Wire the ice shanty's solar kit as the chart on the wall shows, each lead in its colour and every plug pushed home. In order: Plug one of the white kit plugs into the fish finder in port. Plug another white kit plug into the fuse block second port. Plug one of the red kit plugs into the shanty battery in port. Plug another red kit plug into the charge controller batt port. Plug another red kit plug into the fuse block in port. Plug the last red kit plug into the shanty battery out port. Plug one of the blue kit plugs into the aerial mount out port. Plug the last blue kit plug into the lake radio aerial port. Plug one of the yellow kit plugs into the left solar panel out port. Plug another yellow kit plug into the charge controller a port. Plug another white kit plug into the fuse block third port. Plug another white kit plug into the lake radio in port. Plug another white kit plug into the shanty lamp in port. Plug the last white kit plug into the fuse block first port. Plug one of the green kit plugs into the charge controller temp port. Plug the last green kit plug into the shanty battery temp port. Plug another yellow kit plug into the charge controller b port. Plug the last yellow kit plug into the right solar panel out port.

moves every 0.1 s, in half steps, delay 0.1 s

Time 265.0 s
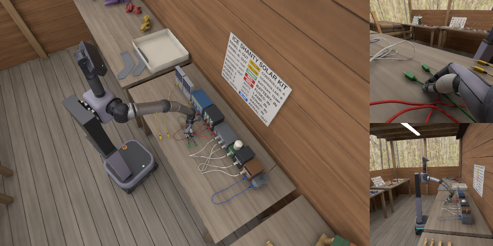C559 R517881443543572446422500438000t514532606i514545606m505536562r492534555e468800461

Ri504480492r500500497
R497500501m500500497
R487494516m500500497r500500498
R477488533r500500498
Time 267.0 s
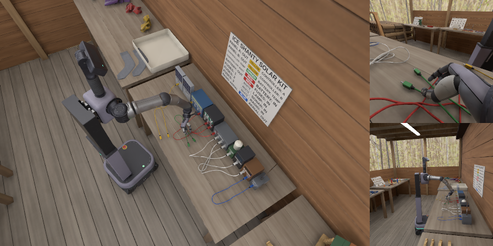C559 R511872451545572447423500436007t513527603i514556604m505536560r492534553e468787466

Ri499502501r500500502
R498494499500500500500
hold
hold
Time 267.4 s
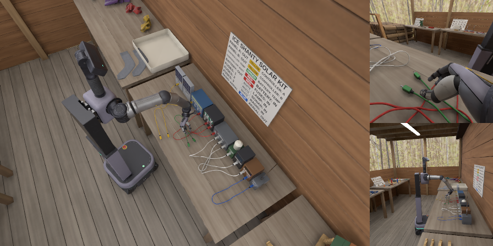C559 R510869450545572447424500435015t513520604i513559605m505536562r492534556e468782466

hold
R512512486
R530528471500498500500
R543544455
R547552451500496500500
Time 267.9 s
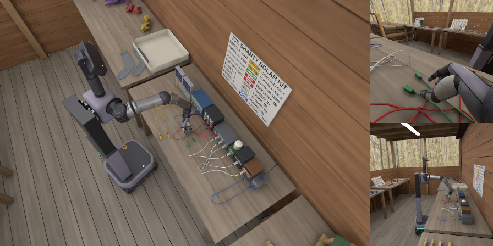C559 R513872448545572447424500435014t513520604i513558605m505536562r492534556e469787464

R540552456
R529546468t500504500i500496500
R515532481i500495500
Rt500504500i500495500
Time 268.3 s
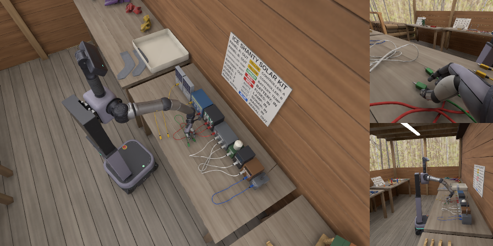C559 R519879442546572448425500434014t513521604i513558605m505536562r492534556e469797462

Rt500504500i501494500
Ri501494500
Rt500503500i501494500
hold
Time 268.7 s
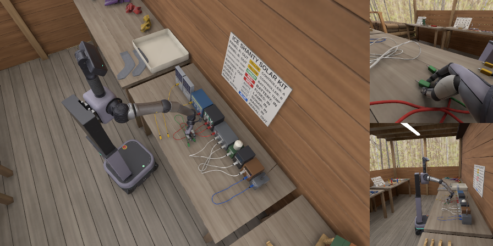C559 R520882441546572448425500434006t513525604i513551606m505536562r492534556e469800461

Rt500510497i501490496m500500499r500500499
Rt501520493i503481491m500500497r500500497
Rt502524490i504478488
R497494501t501516495i502486494m500500497
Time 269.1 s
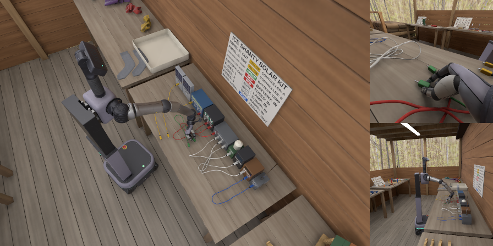C559 R520882441546572448425500434003t513527604i514548605m505536561r492534555e469800461

R497470501500498500500t501513496i501489496m500500497r500500498
R498440508500494500500t501511496i501490496r500500498
R491416536500472500500t501512496m500500497r500500498
R480410569500448500500r500500498
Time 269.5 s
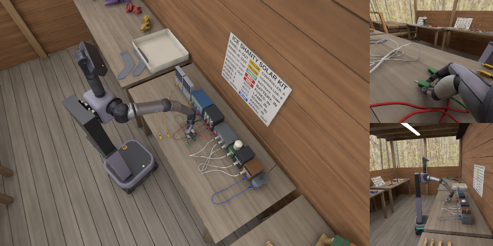C559 R520877441547572449427500432003t513527604i514548605m505536557r492534551e470790462

R472424601498424499500e464370565
R468446621498408499500i502489496m500500498r500500498
R468470629498400499500r500501498
R469486631500396500500t502513496i502487495m500501498
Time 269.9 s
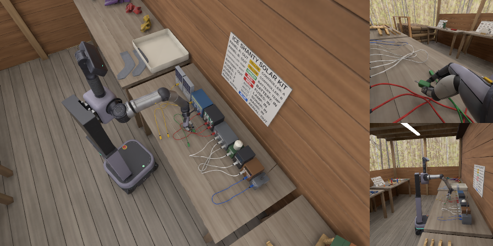C559 R517866458564572472461500408003t513527604i514549605m506537555r492534549e464772473

R468500633499394502500t502515495i502485494r500501499
R472510635499396502500t503518493i503482492r500501499
R481526635499402502500t502511497i502489496m500501499
R494538627500414500500t502512496i502488495r500501499
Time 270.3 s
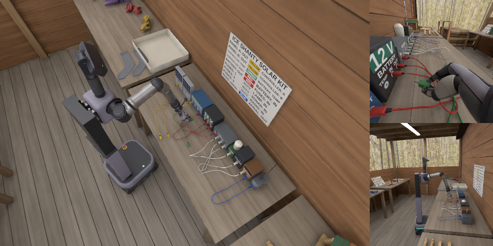C559 R514866481569572512517500402003t513527604i513548605m506538553r492536548e454769484

R520538605502440501500t502515495i503485494
R542530578502464501500t502518493i503482492
R540516547t503521492i504480491
Rt504523490i502477488
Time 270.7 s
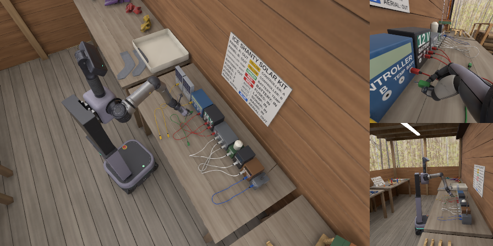C559 R516871497561572533547500412003t512528604i516548605m506538552r492536547e452774487

R510500508t504521492i500478489
Rt503513496i502485495
Rt503511497i502488496
hold
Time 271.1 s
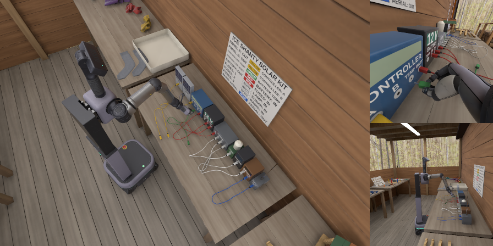C559 R519872500560572535550500413003t511528604i514548605m506538552r492536547e453776486

hold
hold
hold
hold
R500498500501508498500
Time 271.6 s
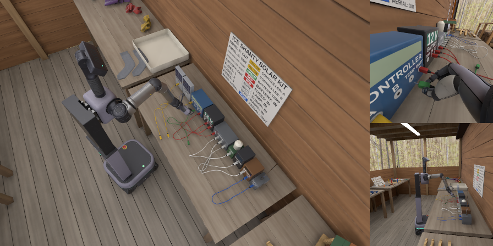C559 R519872500560572535550500413004t511527604i514548606m506538552r492536547e453776486

R500498500501516498500
R502498501502522496500
R502496501502524496500
R505496503
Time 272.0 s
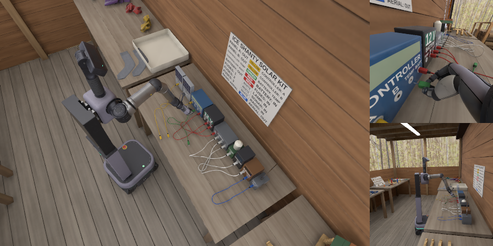C559 R520872499563571531544500410004t511527604i514548606m506538552r492536547e453777486

R506496506501510498500
R508496507
R510498508
R508498507
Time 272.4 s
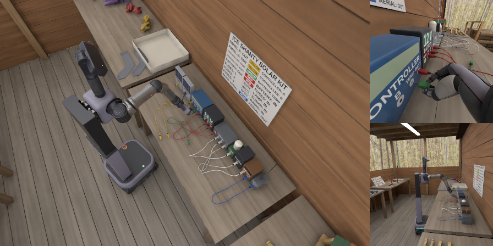C559 R521872500566570526537500407004t511527604i514548606m506538552r492536547e454779486

R509498505
R508498507
R510498508
R510496510
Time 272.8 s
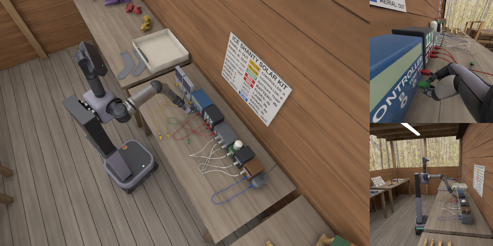C559 R523872501566570526537500407004t511527604i514548606m506538552r492536547e455780485

R512496511t504515495i502485493
R515496515t505517494i503482492
R515498515t505520492i504480490
R514498517t506522491i505477489
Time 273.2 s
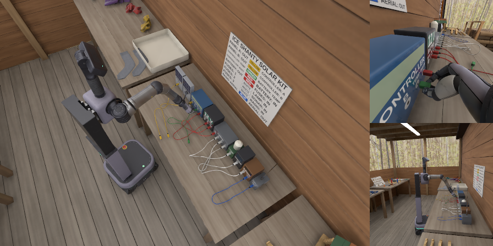C559 R524872502566570526536500407003t510528604i513548605m506538552r492536547e455782485

R514498517t507524490i505475487
R515498515t508524490i506473486
R515498515
R512498511t508524489
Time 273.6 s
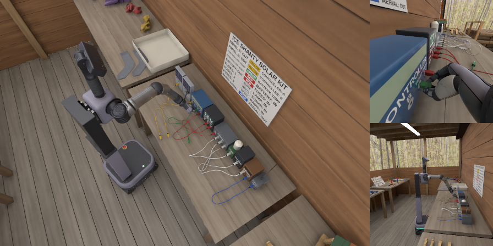C559 R526872503566571526536500407002t509529603i513549605m506538552r492536547e456783484

hold
hold
hold
R504498505
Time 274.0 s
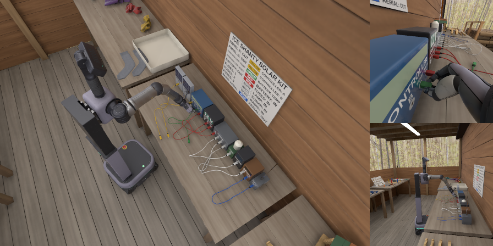C559 R526872503566571526536500407002t509530603i513549605m506538552r492536547e456783484

R499498502
R495498497e491490509
R493498496t506518493i504479491e494492506
R493496496t501507498i501493498e495492504
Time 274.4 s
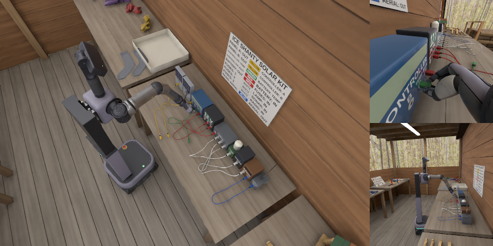C559 R525872503566570526537500407002t510529603i513549605m506538552r492536547e455782485

Rt499500500i500501500e499496502
Rt499498500i500502500
Rt499498499i499503499
Rt499497499i499504499
